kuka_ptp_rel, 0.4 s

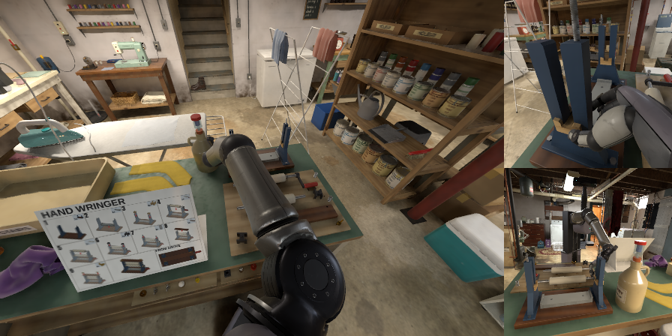R joints 104 33 5 59 82 57 12, 547 -563 123, 54 -57 -62, -72 -69 0, 18, tips 13 18 104, 12 60 105, 5 38 53, -8 36 47. Torso joints 829. Base. Head -56 46. Camera 97 -69 684, 39 -58 -72, -83 -56 0

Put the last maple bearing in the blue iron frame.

GRIP(28.7)
SET_thumb({thumb_x -0.1, thumb_y -7.2, thumb_z 0.0})
SET_index({index_x 0.0, index_y 7.0, index_z 0.1})
SET_middle({middle_x 0.0, middle_y -1.0, middle_z 5.1})
SET_ring({ring_x 0.0, ring_y -1.5, ring_z 4.6})
